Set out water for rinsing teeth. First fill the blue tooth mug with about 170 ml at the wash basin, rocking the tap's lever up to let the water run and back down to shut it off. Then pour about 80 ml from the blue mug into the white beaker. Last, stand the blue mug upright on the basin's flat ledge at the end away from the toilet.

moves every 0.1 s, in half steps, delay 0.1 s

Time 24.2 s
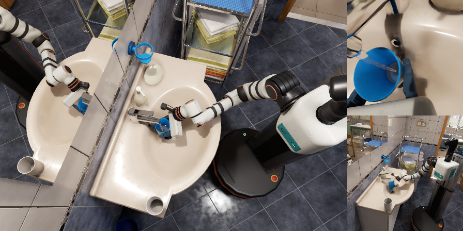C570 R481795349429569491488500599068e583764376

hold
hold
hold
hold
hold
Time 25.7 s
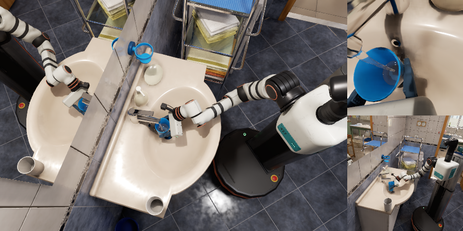C570 R481795349429569491488500599068e583764376

hold
hold
hold
hold
hold
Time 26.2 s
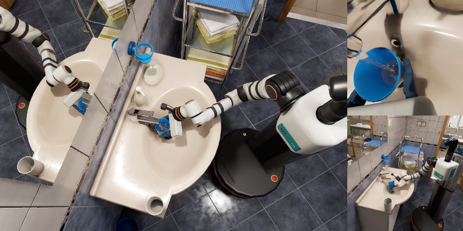C570 R481795349429569491488500599068e583764376

hold
hold
hold
hold
hold
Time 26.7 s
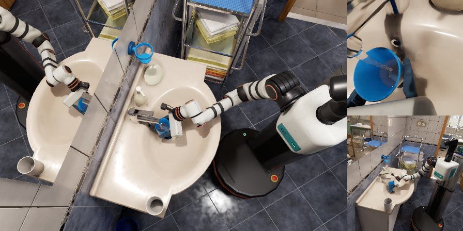C570 R481795349429569491488500599068e583764376

hold
hold
hold
hold
hold
